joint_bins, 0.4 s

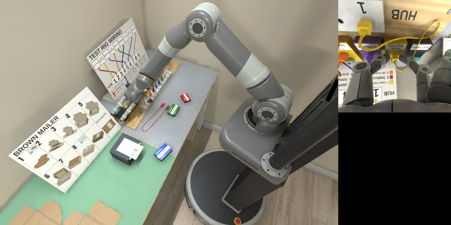R joints -7 50 10 100 -19 1 -75, 716 199 857, 44 22 -87, -28 95 9, 23, tips 0 -24 176, 30 125 157, 0 22 178, -30 125 157. Torso joints 815. Base. Camera 63 595 1777, 37 -44 -82, -76 -65 0

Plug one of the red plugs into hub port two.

131 119 132 134 126 133 127 35 128 129 128 128 128 128 128 128 128 128 128 128 128 128 128 128
